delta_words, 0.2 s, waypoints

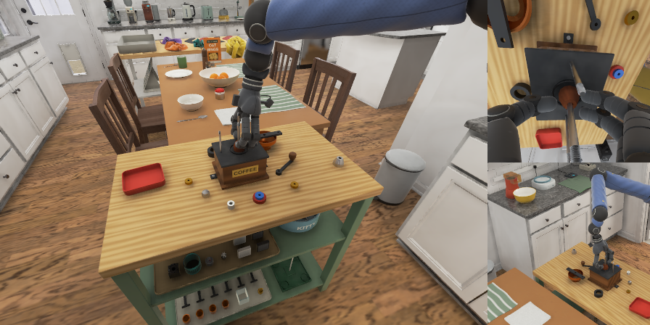R -16 405 620, -21 96 -17, 34 -9 -94, 36, tips 0 -30 159, 15 28 160, -15 28 160. Base. Head -3 38. Camera 526, 0 62 79, 100 0 0

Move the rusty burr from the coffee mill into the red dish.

R down 8 near 1 close 1t500500501i500500500m500500500 B500500500 E501500
